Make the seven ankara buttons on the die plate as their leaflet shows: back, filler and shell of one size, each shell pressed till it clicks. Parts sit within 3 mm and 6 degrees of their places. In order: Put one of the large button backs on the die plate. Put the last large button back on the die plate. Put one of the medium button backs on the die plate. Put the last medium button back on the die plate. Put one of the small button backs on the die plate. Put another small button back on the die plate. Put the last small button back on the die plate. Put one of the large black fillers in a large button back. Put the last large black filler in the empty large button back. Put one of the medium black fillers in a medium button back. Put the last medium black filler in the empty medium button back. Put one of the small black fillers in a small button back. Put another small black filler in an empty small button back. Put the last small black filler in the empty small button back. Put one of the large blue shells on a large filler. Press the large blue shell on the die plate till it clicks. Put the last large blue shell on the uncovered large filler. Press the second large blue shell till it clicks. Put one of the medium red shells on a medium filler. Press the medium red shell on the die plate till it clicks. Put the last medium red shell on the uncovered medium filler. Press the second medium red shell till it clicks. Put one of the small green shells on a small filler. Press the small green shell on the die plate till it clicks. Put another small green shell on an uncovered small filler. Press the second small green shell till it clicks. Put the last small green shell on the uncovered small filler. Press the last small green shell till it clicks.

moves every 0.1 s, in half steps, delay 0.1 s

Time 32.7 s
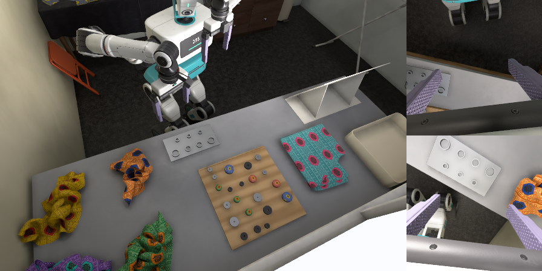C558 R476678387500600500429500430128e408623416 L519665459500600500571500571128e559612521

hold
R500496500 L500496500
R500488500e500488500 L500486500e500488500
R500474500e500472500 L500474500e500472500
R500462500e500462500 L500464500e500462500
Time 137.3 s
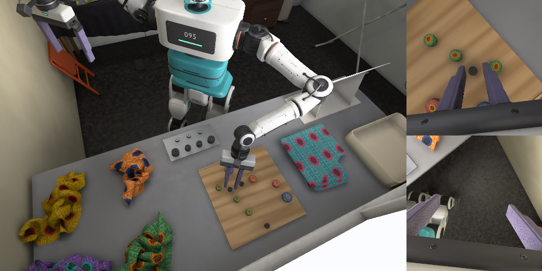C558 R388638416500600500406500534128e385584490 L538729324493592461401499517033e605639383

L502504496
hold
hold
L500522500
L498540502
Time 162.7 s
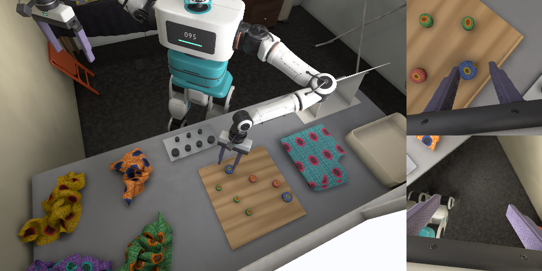C558 R388637416500600500406500534128e385584490 L536728348491597477407499536056e610640388

L512514492
hold
hold
hold
L498520500500500500495e494498494
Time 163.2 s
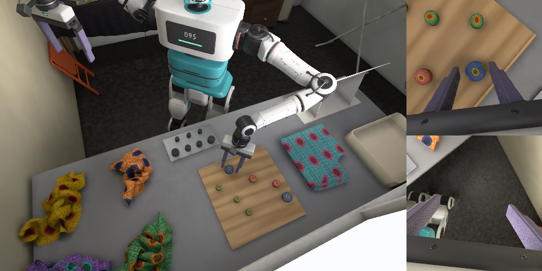C558 R388638416500600500406500534128e385584490 L539731347491597478407500536056e611641389

L498536502
L498530500
L500518500
hold
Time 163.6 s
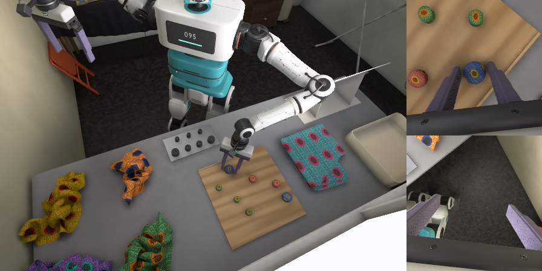C558 R388638416500600500406500534128e385583490 L538736347491597478407500536051e609642387

hold
L500500500500500500488
hold
hold
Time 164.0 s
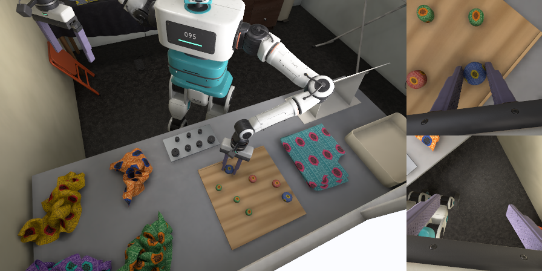C558 R388638416500600500406500534128e385583490 L539737347491597478407500536042e609642387

hold
hold
hold
L500478502
L500458502
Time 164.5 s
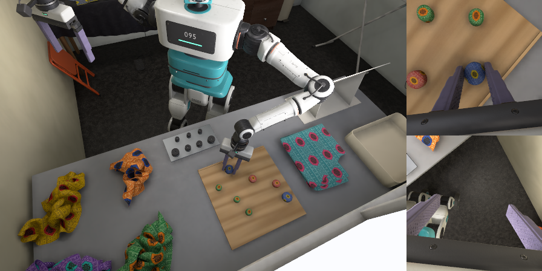C558 R388638416500600500406500534128e385583490 L539737347491597478407500536040e609642387

L498454508500498500500
L491462518500496500500
L483480537500490500500
L476494557500484500500
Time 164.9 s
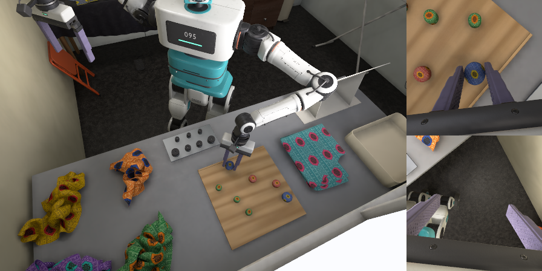C558 R388638416500600500406500534128e385583490 L538728349491597477406500535040e611640389

L469500575500482500500
L465500583500480500500
L465500585500480498500e463512469
L465500585502480498500
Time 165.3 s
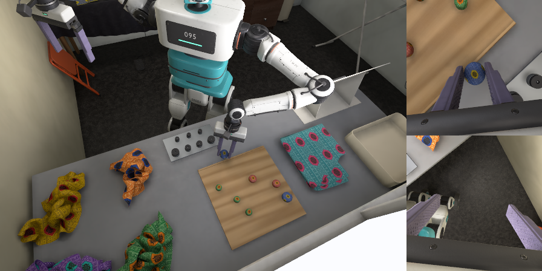C558 R388638416500600500406500534128e385583490 L531727364494597476402500522040e607642386

L465500585502478500500
L467502585500478500500
L469504579500480500500
L472508569502482500500
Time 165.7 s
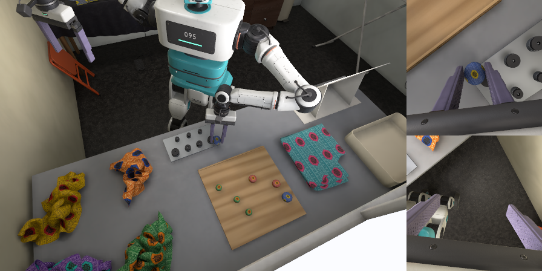C558 R388638416500600500406500534128e385583490 L524727383499597475400500506040e595647378

L478512551502486500500
L485512536500492500500e456522489
L491508520500496500500
hold
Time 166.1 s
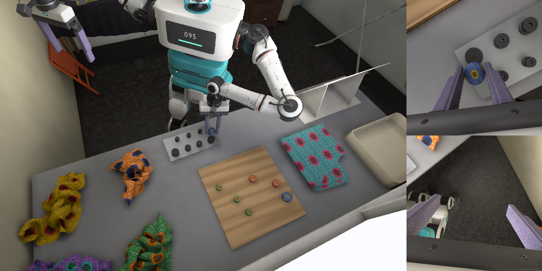C558 R388638416500600500406500534128e385584490 L519729395501597476400500496040e582655374

hold
hold
L503502466
L504504438
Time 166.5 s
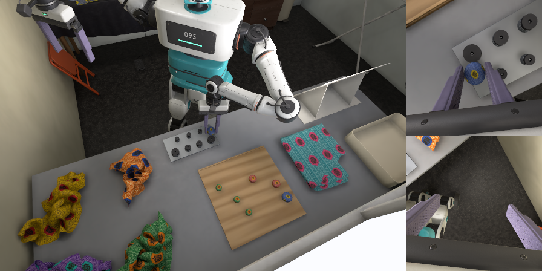C558 R388638416500600500406500534128e385584490 L518730395501597476400500495040e582655374

L504506450
L501508478
L500512494
L500516498
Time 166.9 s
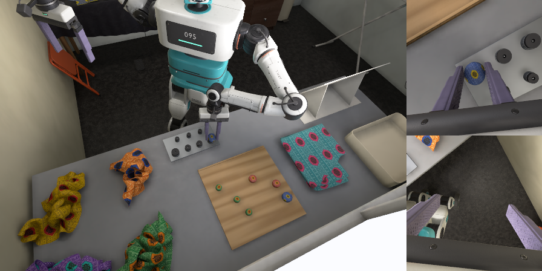C558 R388638416500600500406500534128e385584490 L519731386501597476400500495040e587652375

L500516500
L500512500
L500506500
hold
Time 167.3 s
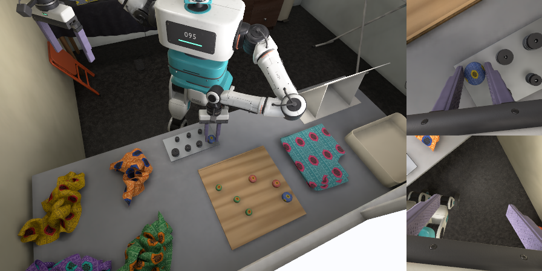C558 R388637416500600500406500534128e385584490 L519734385501597476400500495040e587654376

hold
L502504500500500500513
hold
hold
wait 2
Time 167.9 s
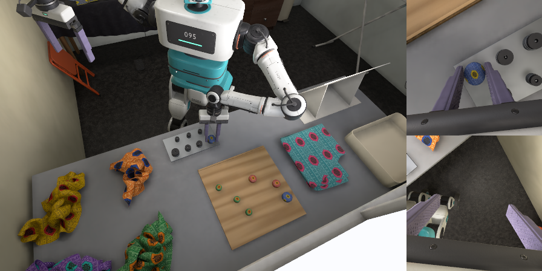C558 R388638416500600500406500534128e384584490 L519734385501597475400500495041e587654376

hold
L498492502
L498480500
L500474498
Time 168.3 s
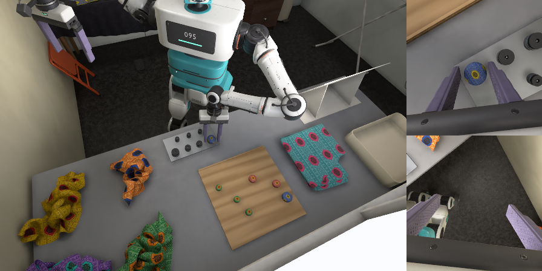C558 R388638416500600500406500534128e385584490 L519733386501597476400500495053e587653375

L502480494e504482496
L500488492
hold
hold
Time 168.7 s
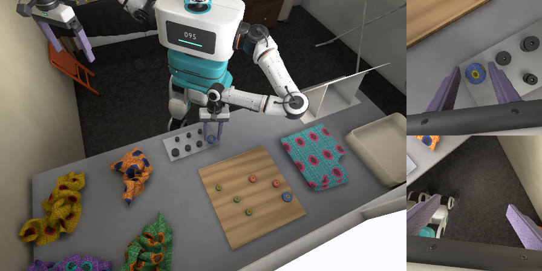C558 R388638416500600500406500534128e385584490 L519729385501597476400500495053e588651375

hold
L500500500500500500460
L500500500500500500460
L500500500500500500460
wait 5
L500500500500500500460
L500500500500500500474
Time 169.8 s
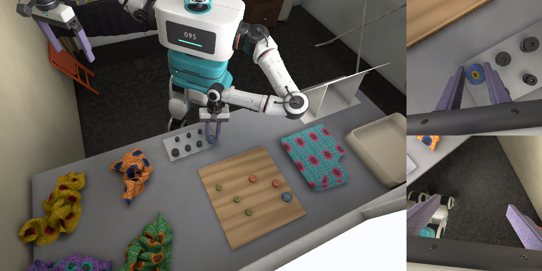C558 R388638416500600500406500534128e385584490 L519729384501597476400500495026e588651375

hold
hold
L500504500
L500510500
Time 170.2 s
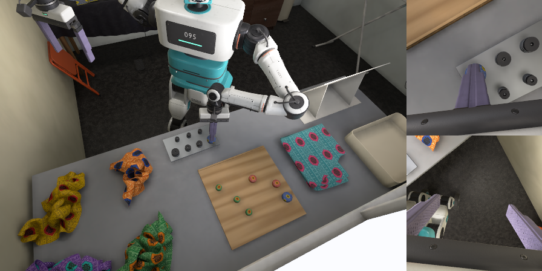C558 R388638416500600500406500534128e385584490 L519729384501597476400500495000e588651375

L500514500
L500514500
L502518500
L502522500
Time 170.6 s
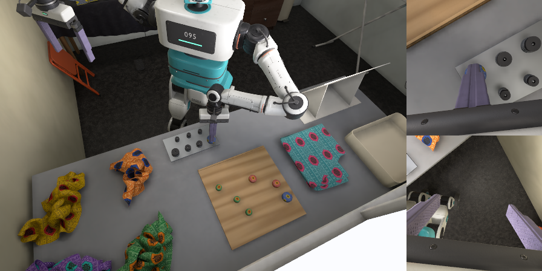C558 R388637417500600500406500534128e385584490 L519731384501597475400500495000e588652375

L502524500
hold
hold
L502504500
L504488498502500500540
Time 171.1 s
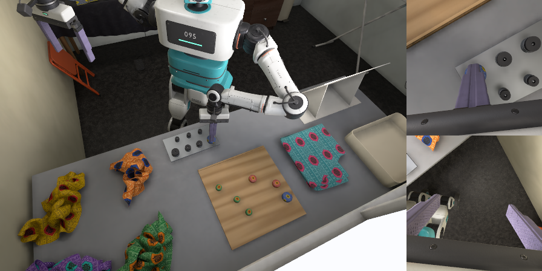C558 R388638416500600500406500534128e384584490 L519731385501597476400500495000e588652375

L519488483500500500540
L539494467498498500540
L558500452496498500540e569470532
L570502440496500500540
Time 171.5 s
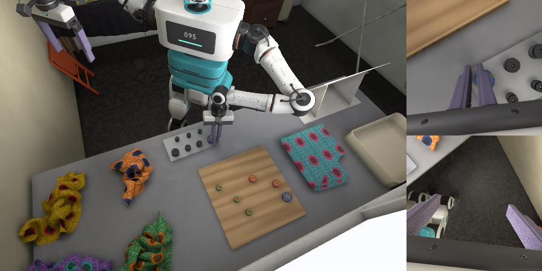C558 R388637416500600500406500534128e385584490 L525730380502597475400500495021e594650378

L576500434494498500524
L578500435494498500500
L576498434494498500500
L576498434
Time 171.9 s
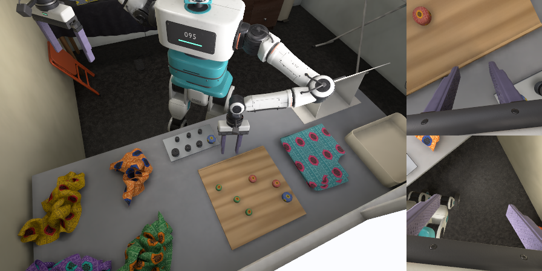C558 R388637416500600500406500534128e385584490 L542730366502596471400500494056e610643389

L578500435496498500500
L578500435494498500500
L576500434494500500500
L576500434494500498500
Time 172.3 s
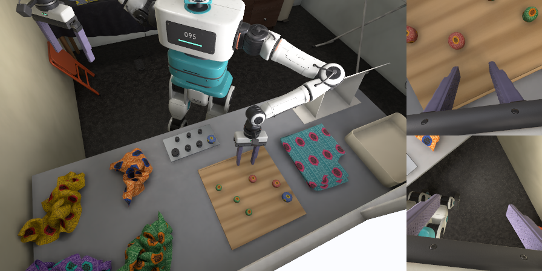C558 R388638416500600500406500534128e384584490 L559729351502595468400500493056e621640401

L578500435494498498500
L576498434494498500500
L576498434494498500500
L578500437494498500500
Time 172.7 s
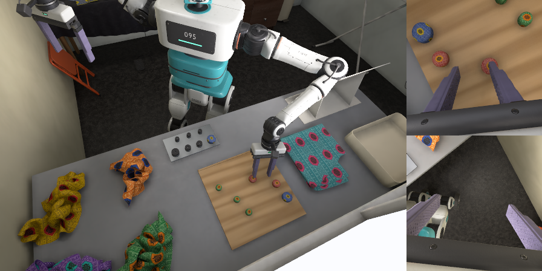C558 R388638416500600500406500534128e384584490 L578729335503593464400500492056e625638408

L576500434
L576500434496498500500
L570500440494498498500
L564502448494498498500
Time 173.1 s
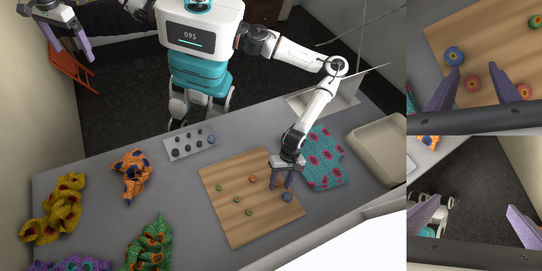C558 R388638416500600500406500534128e385584490 L594730321504592462400500490056e625638408

L547502460
L531504473
L516504487498500500500
hold
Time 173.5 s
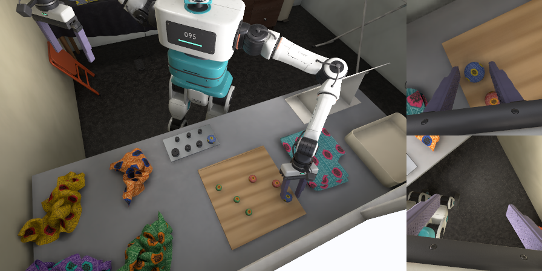C558 R388638416500600500406500534128e385584490 L602730315504592460400500490056e624638406

hold
hold
L498518502500500500495
L498536502
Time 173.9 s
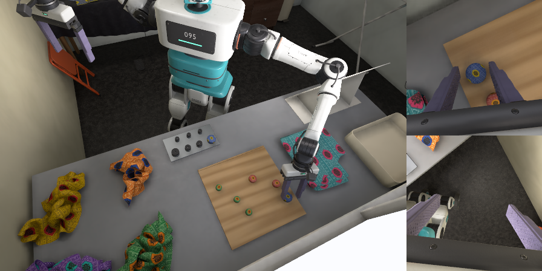C558 R388638416500600500406500534128e385584490 L602732315504591460400500490056e624639406

L498532500
L498516500
L500506500
hold
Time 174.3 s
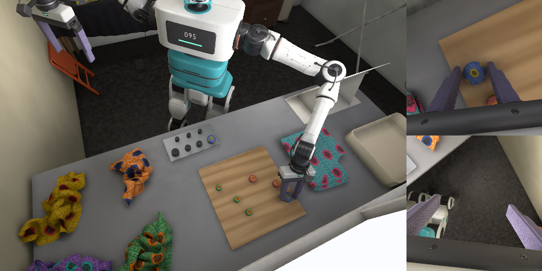C558 R388638416500600500406500534128e385584490 L602736315504591460400500490051e623640405

hold
L500500500500500500489
hold
hold
hold
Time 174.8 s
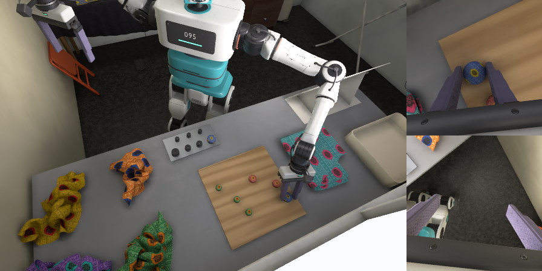C558 R388638416500600500406500534128e385584490 L602736315504591460400500490043e623640404

hold
hold
hold
L500500500500500500497
L500500500500500500496
L500500500500500500508
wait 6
L500500500500500500511
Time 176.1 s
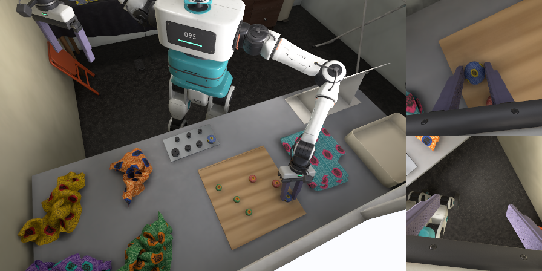C558 R388638416500600500406500534128e385584490 L602736315504591460400500490039e623640404

hold
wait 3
L500498500500500500489
hold
hold
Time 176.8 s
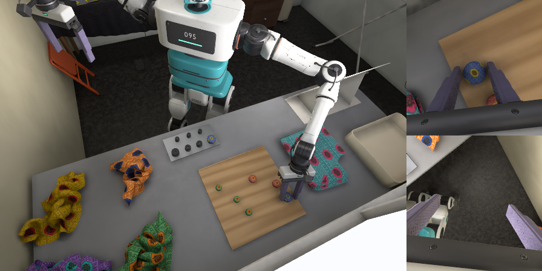C558 R388638416500600500406500534128e385584490 L602736315504591460400500490050e623640405

hold
hold
hold
hold
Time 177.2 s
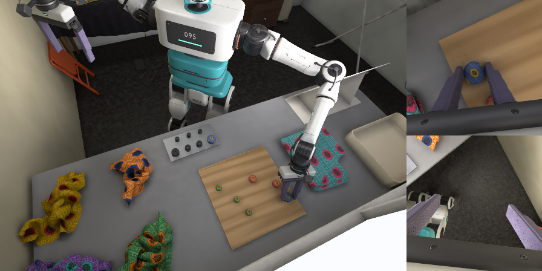C558 R388638416500600500406500534128e385584490 L602736315504591460400500490041e623640405

hold
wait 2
L500480500
L498458502
L492448504
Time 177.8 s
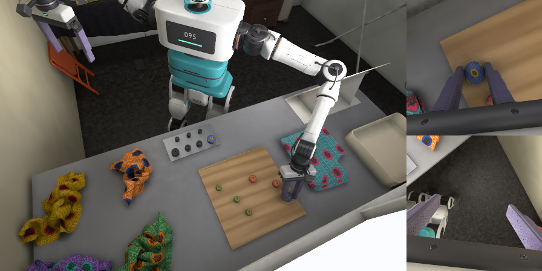C558 R388638416500600500406500534128e385584490 L602733315504591460400500490040e624639405

L480454509500502500500
L457470521500504500500
L435490532500508500500
L421500539500510500500
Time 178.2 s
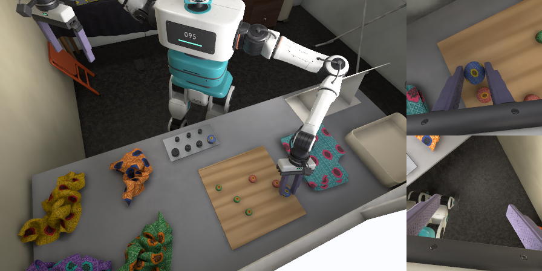C558 R388638416500600500406500534128e385584490 L595725319503591459400500492040e626637408

L411502543500510500500
L406500545500510500500
L408500547500510500500
L408502547502510500500
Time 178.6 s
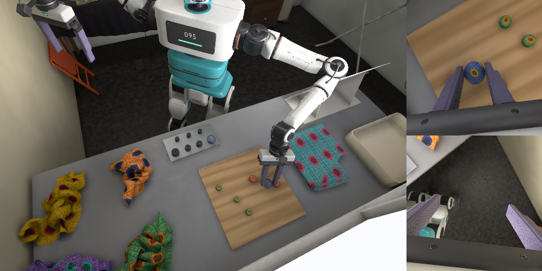C558 R388638416500600500406500534128e385584490 L573725329500591459400500501040e624638406

L406502545502510500500
L406500545500510502500e477508465
L406500547500510502500
L406500545500510500500
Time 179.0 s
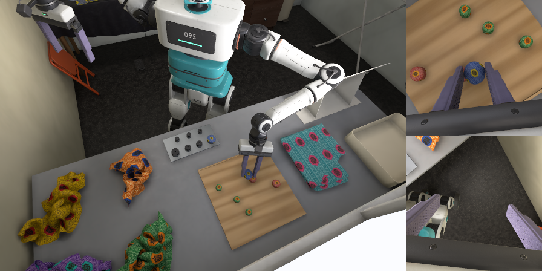C558 R388638416500600500406500534128e385584490 L553725339497591459400500508040e619641399

L408502547502510500500
L408500545502512500500
L408500545502512500500e446516448
L408500547500510502500
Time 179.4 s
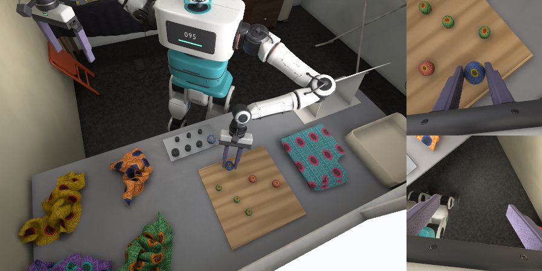C558 R388638416500600500406500534128e385584490 L535725348494591460401500515040e612645391

L408500547500510502500
L408502547500510500500
L406500545500510500500e414524453
L406500545500510500500e409522459
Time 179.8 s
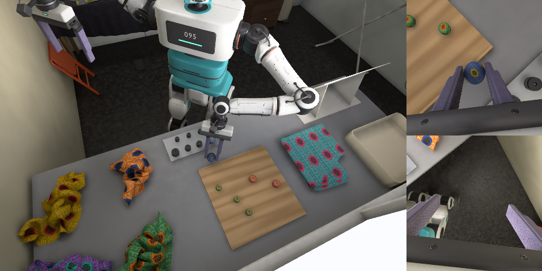C558 R388638416500600500406500534128e385584490 L512725359490591460403500524040e592651377

L408500545500510500500e407518465
L408500547500510500500
L410500545500510500500
L415504543502510502500
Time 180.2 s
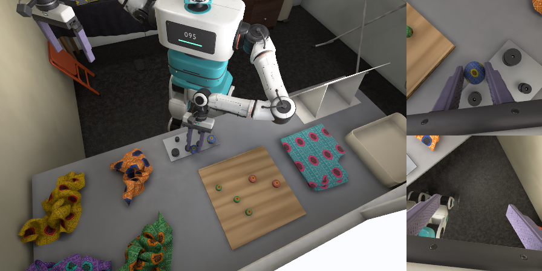C558 R388638416500600500406500534128e385584490 L495725368488591461405500530040e576654372

L425506538502510502500
L443510528500508500500
L461512521
L482508511500502502500
